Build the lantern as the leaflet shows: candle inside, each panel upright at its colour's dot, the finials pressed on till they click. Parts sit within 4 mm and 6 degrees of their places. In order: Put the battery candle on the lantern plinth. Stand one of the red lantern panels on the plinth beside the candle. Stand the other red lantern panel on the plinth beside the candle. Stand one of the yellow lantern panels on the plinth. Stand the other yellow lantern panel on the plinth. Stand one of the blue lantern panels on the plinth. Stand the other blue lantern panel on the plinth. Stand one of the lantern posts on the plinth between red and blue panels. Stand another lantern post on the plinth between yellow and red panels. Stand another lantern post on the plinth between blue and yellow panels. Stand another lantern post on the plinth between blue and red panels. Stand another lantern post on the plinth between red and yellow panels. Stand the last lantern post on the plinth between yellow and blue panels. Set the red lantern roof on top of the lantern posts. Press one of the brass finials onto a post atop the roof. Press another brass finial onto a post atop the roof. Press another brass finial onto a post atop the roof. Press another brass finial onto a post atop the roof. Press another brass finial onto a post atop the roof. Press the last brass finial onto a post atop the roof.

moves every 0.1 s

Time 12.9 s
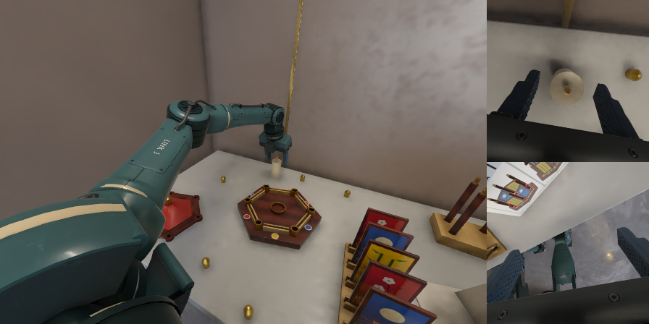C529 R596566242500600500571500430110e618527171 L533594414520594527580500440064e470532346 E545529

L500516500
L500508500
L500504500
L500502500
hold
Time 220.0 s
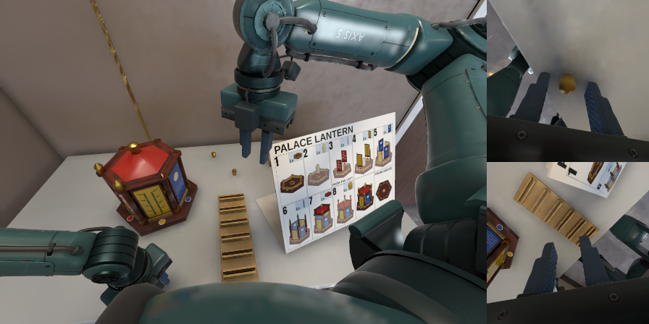C543 R505561318500600500587500450028e578520328 L450629278500600500549500587043e391533259 E472543

hold
L500500500
hold
L500500500500500500460
L500500500500500500460
L500500500500500500460
L500500500500500500467
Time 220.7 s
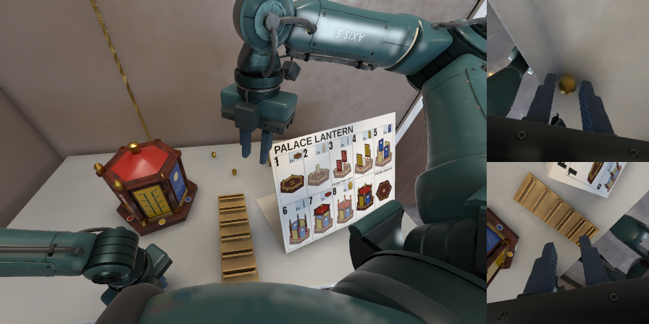C543 R505561318500600500587500450028e579520328 L450630278500600500549500587024e391533259 E472543

hold
hold
hold
hold
L500496500
L500490500
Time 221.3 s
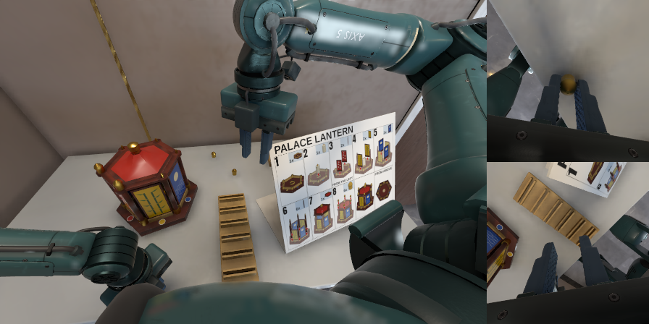C543 R505561318500600500587500450028e579520328 L450628278500600500549500587018e390533259 E472543

L500479502e501484497
L500469505e499475494
L500459511
L500454518
L499454525
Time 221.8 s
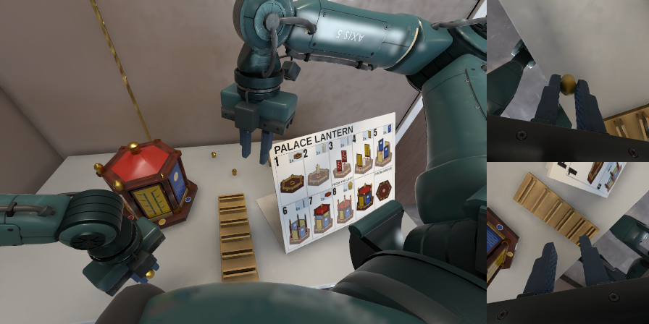C543 R505561318500600500587500450028e579520328 L450609284500600500549500587018e390521255 E472543

L499457531
L500461536
L500464540
L500467543e514489510
L500469544e516491512
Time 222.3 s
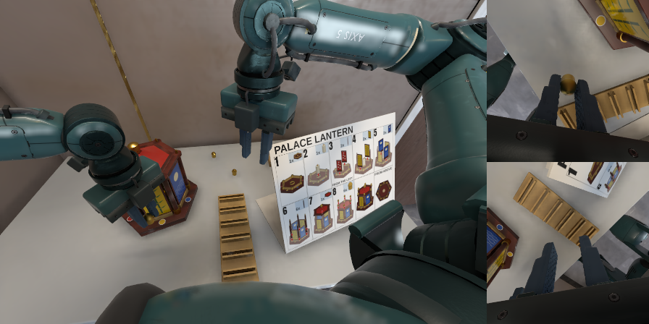C543 R505561318500600500587500450028e579520328 L450588305501600500549500587018e394513256 E472543

L500470545e518494514
L499472546e520497516
L499478544e521500517
L499486539e520503516
L500496528501500500500e515505513
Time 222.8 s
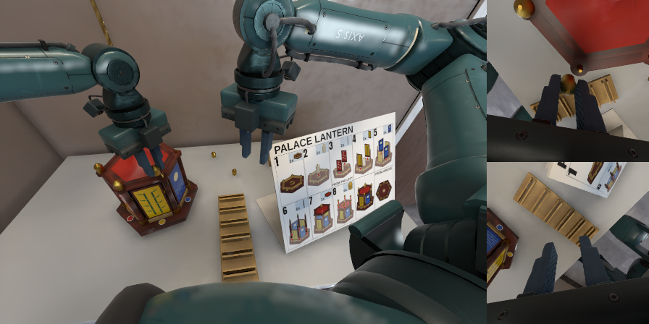C543 R505561318500600500587500450028e578520328 L449577327501600500549500587018e405512265 E472543

L500505516e508506508
L499507507
hold
hold
hold
L500504500
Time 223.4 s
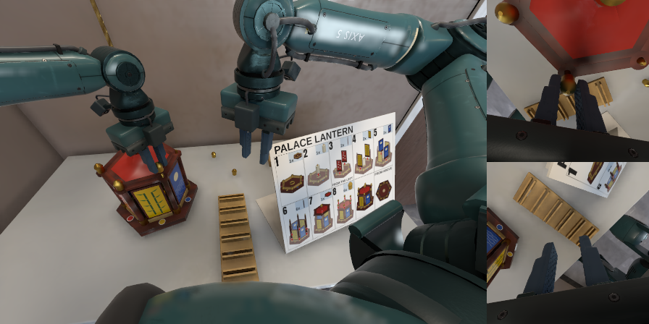C543 R505561318500600500587500450028e578520328 L449579330501600500549499587018e408514268 E472543

L500507500499500501500
L500508500
L500507500
L500507499
L500508499
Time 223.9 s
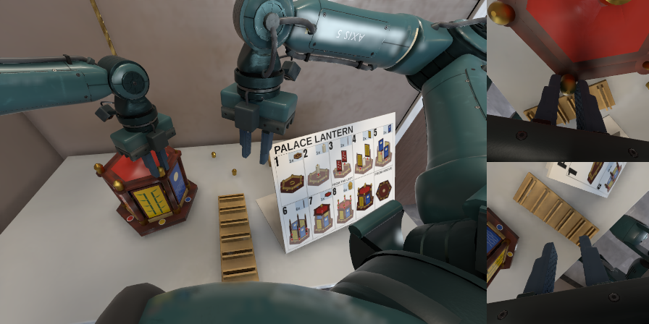C543 R505561318500600500587500450028e579520328 L449582330500600500549501587018e408516268 E472543

L500508500
L500509500
L500512500500500500500
L500515499
L499515499
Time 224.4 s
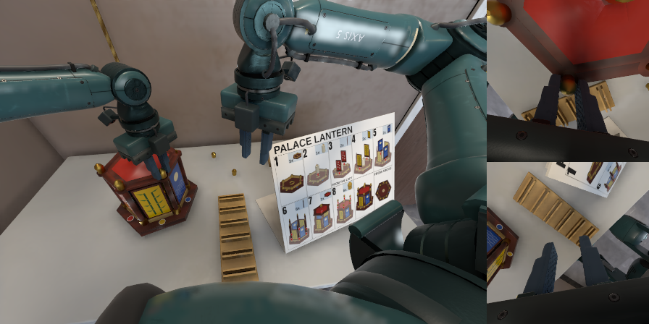C542 R505561318500600500587500450028e578520329 L449585330500600501549499587019e407517269 E472543

hold
hold
hold
L499506499
L499502499
L500499500
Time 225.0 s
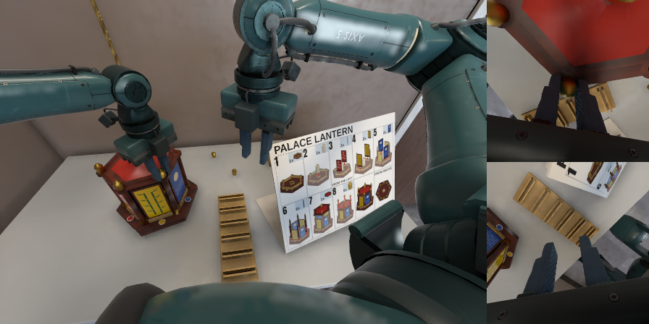C543 R505561318500600500587500450028e578520328 L449585330500600500549500587018e407518269 E472543

L500497500
L500496499
hold
hold
hold
hold
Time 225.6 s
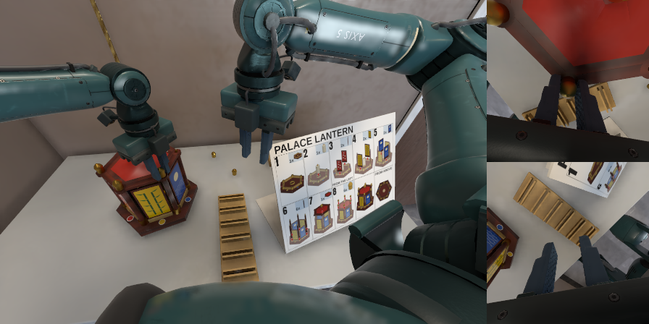C543 R505561318500600500587500450028e579520328 L449584330500600500549500587018e407517268 E472543

L500502500
L500505500
hold
hold
hold
